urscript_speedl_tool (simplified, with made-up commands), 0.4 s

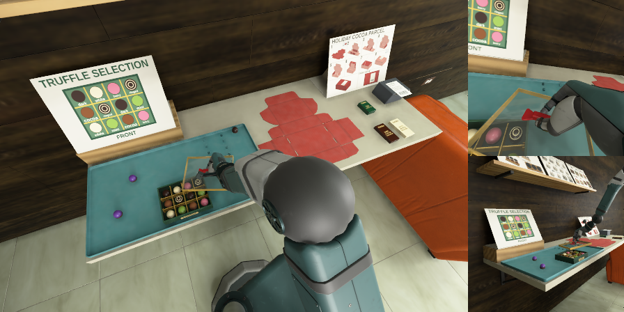R -103 700 370, -48 88 3, 10 1 100, 2, tips 15 35 124, 16 58 125, 7 45 63. Base. Head 55 58. Camera 797, 0 85 53, 100 0 0

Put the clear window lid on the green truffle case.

speedl(in_tool([-0.002, 0.002, 0.000, 0.00, 0.00, 0.00]), a=5)
rq_move(255)
set_thumb([0.000, 0.000, 0.000])
set_index([0.000, 0.000, 0.000])
set_middle([0.000, 0.000, 0.000])
set_base([0.210, 0.018, 0.438])
set_head([0.00, 0.00])
